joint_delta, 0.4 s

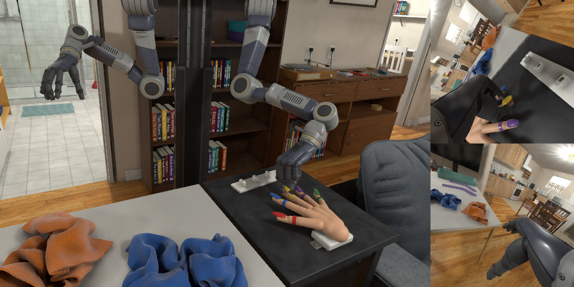R joints 17 -9 76 122 65 -98 -40, 227 -432 232, 36 15 -92, 87 -42 27, 96, tips 15 -12 123, 21 106 124, 4 106 125, -13 107 122, -28 104 102. L joints -18 30 58 65 19 -86 -115, 528 201 47, 25 -3 -97, -27 96 -10, 4, tips 15 -32 124, 16 -59 126, 6 -44 68, -10 -41 61, -22 -40 55. Torso joints 661. Base. Camera 1216 -168 510, -89 19 -41, 18 98 6

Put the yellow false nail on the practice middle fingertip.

L503499500491501507494496t500496499i501505499m500500501r500500501l500500500 B500500500
